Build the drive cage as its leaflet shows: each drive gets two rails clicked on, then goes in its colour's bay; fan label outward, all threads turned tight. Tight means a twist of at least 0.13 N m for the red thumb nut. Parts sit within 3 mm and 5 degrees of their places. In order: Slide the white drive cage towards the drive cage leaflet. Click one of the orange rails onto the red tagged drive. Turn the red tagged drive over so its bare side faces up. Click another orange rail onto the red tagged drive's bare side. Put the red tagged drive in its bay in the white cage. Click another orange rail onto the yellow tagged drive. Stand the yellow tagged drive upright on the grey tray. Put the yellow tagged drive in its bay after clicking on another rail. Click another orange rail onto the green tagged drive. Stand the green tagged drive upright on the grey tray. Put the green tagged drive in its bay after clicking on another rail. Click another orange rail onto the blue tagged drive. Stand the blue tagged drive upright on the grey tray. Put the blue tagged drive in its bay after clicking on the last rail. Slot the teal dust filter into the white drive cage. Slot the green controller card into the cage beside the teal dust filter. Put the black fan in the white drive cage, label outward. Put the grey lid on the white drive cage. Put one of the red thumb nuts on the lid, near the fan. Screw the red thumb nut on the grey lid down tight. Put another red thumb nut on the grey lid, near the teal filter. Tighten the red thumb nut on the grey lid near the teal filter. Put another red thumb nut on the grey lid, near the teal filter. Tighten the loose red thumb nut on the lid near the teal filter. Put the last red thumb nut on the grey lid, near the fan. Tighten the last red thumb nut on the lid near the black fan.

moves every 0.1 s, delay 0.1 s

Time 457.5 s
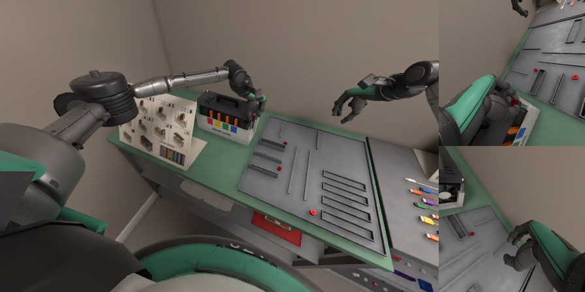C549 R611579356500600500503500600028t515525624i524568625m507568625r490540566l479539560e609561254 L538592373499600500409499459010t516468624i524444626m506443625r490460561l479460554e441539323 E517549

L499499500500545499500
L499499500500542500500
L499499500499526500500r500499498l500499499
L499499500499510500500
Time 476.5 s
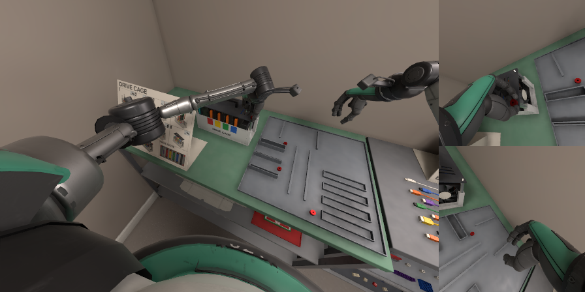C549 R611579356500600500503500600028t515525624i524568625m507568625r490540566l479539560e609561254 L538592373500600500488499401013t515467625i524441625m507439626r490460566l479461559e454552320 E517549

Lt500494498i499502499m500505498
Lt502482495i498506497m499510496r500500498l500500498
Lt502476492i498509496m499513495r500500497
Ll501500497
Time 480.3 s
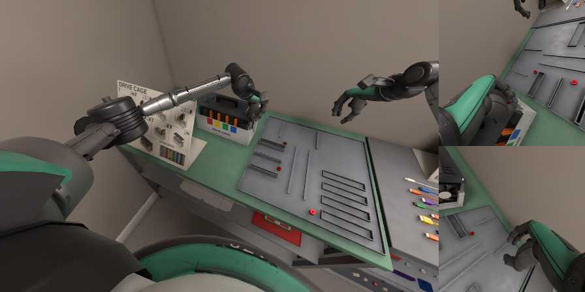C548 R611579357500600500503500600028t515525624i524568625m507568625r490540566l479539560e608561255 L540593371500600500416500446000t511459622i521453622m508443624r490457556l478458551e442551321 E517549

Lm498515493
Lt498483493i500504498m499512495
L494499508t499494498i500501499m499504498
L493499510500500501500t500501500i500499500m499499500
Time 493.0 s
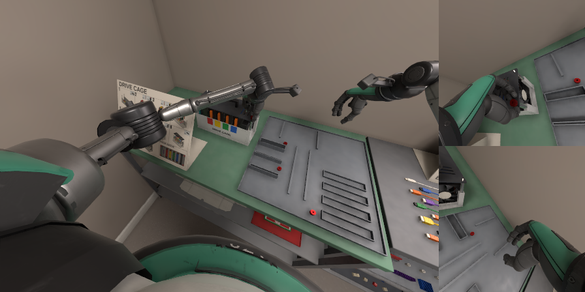C549 R611579356500600500503500600028t515525624i524568625m507568625r490540566l479539560e609561254 L538592373500600500487500401022t515472624i523435625m506435625r490460566l478461560e454554319 E517549

Lt500497500i500504500m500505500
L500500500t500497500i500504500m500501499
Lt500497500i500504500m500500499
Lt500501500i500504500
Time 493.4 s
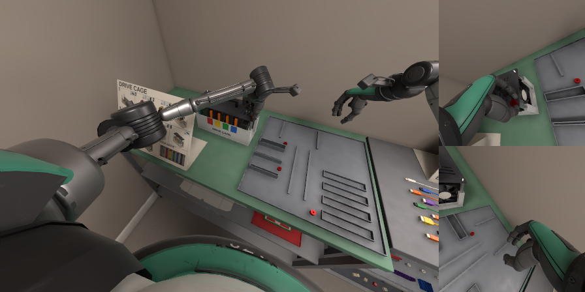C549 R611579356500600500503500600028t515525624i524568625m507568625r490540566l479539560e609561254 L538592373500600500487500401013t515468624i523441625m506439626r490460566l478461560e454554319 E517549

Li500505500
Lt500499500i500501500
Lt501488497i499504498m500505498r500500498l501500499
Lt501481494i498507496m500508496r500500497l501500497
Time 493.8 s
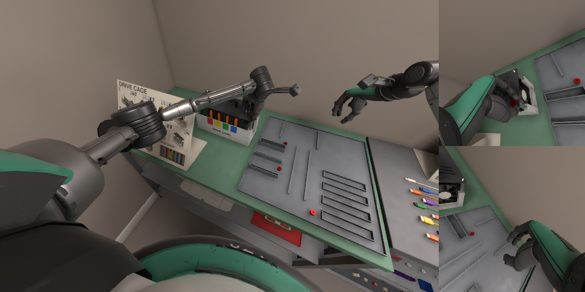C549 R611579356500600500503500600028t515525624i524568625m507568625r490540566l479539560e609561254 L539592373500600500487500401013t515468624i524443626m506438625r490460566l478461560e454554319 E517549

L500499500500501500500t501484495i499507497m500507497
L500499500500510500500t501483494i499508497m499508497r500500497l501500497
L500499500500521500500t502481493i499509497m499510496r500500497l501500498
L499499499500526499500i498507497r500500497l500500498
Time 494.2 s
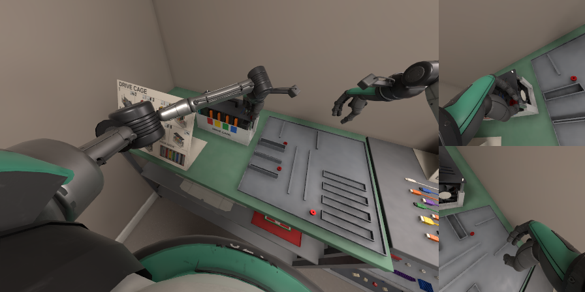C549 R611579356500600500503500600028t515525624i524568625m507568625r490540566l479539560e609561254 L539592373500600500481499402009t516465624i524445624m506439625r490460563l479460557e453554319 E517549

L499499500500526499500t501479492i498507497m500511495r500500497l500500498
L499499500500526499500t500477491i498508497m500513495r500500497l500500498
L499499500500524499500t499475489i498510496m500513494l500499498
L500499500500515499500t498474488i498511495m500514493r500499498l500499498
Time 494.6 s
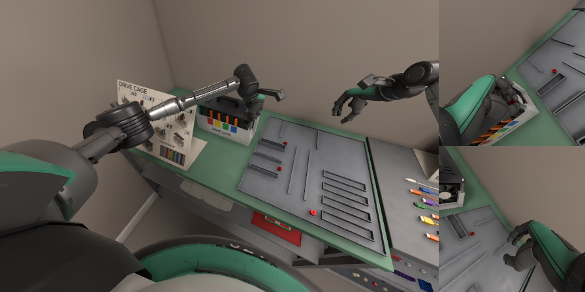C549 R611579356500600500503500600028t515525624i524568625m507568625r490540566l479539560e609561254 L538592373500600500441500419005t519463624i523446624m505440625r491460559l479460554e446554319 E517549

L500499500t496475488l500499498
L500499500500501500500r499499498
hold
hold
L500499500500510500500t494476489i497510496r500498499l500499499
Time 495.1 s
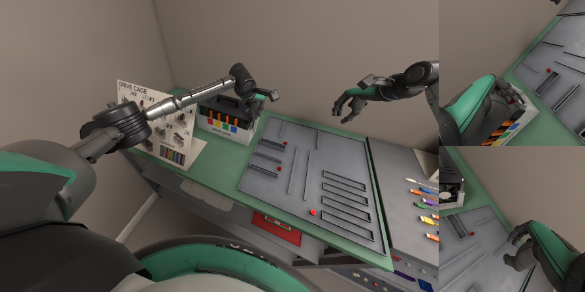C549 R611579356500600500503500600028t515525624i524568625m507568625r490540566l479539560e609561254 L538592373500600500434500425004t521462623i524447624m505441624r490459557l478459552e444554319 E517549

L500499500500520500500e496495502
L500499500500523500500t493476488
L498498501500521500500t493476488i499504498
L498498501500513499500
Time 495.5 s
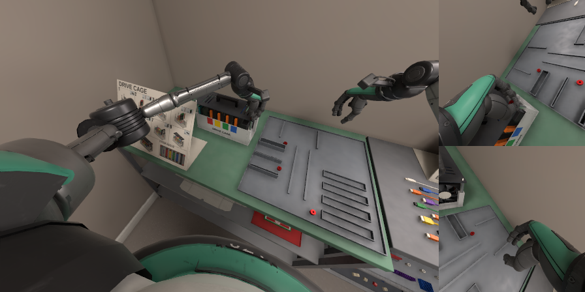C549 R611579356500600500503500600028t515525624i524568625m507568626r490540566l479539560e609561254 L539592372500600500416500445000t520461623i522450623m506441624r490457556l478458551e443553320 E517549

Lt492478489m500515492
Lt492478490i498508497m499516493
hold
hold
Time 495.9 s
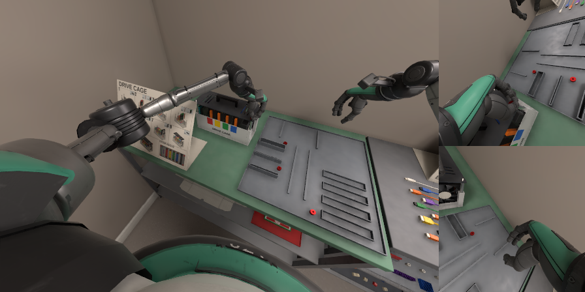C548 R611579356500600500503500600028t515525624i524568625m507568625r490540566l479539560e609561254 L539592372501600500412500452000t518460623i522450623m506441625r490457556l478458551e443553320 E517549

Lt493476489i498509496m500516492
L499500501500500500500
hold
hold
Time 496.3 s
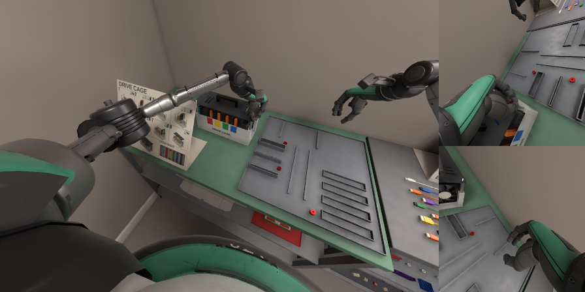C549 R611579356500600500503500600028t515525624i524568625m507568625r490540566l479539560e609561254 L539592371501600500412501453000t516460623i521451623m507442625r490457556l478458551e443553320 E517549

hold
L496500504t497479491m498514494
L495500506500500501500t498491497i500504499m499506498
Lt500501500i500499500m500499500
L496500505500499501500t499501500i500498500
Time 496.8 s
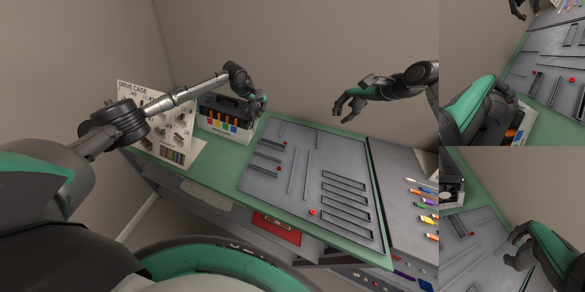C548 R611579356500600500503500600028t515525624i524568625m507568625r490540566l479539560e609561254 L539592372501600500412500453000t518461624i521450624m507441625r490457556l478458551e443553320 E517549

L496500504t498502499i500498499m501499499
L497500503500496500500t497499499i499500500m500501499
L497499503500482500500t496501499i500498500m500499499
L497499503500466501500t495509500i500489501m500492500r500501502l500501502
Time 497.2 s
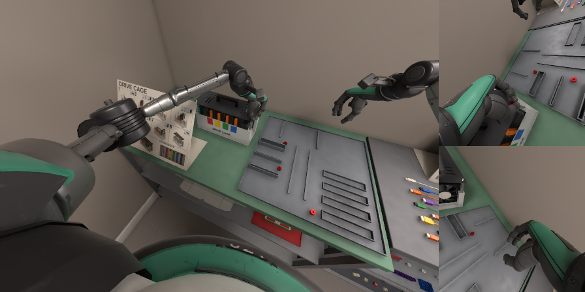C549 R611579356500600500503500600028t515525624i524568625m507568625r490540566l479539560e609561254 L539592372501600499414500448004t520463623i521448623m508439625r490457556l478458551e443553320 E517549

L497499503500459501500t494512501i502483502m499490500r500501504l500501503
L498499504501458501500t495509501i502486502m499495500
L500501501500458501500t499505501i502490501r500501506l501502505
L501502500500461500500t501501500i501498500m500503500l500501503
